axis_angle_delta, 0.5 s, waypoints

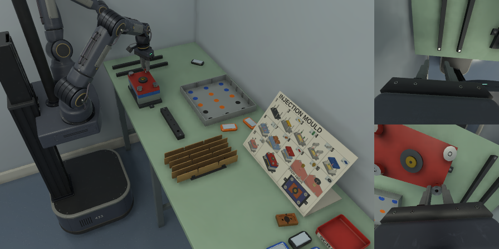R 468 57 125, 0 0 -100, -40 91 0, 25. L 332 328 156, 0 0 -100, 1 -100 0, 37. Base. Camera 66 -1402 1058, 30 68 -67, 91 -41 0

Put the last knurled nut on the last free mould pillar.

right position: 0.1 0.0 -0.9; rotation: -0.44 -0.90 0.00 0.1; gripper: 0.0
left position: 0.0 0.0 0.0
base: 0.0 0.0 0.0
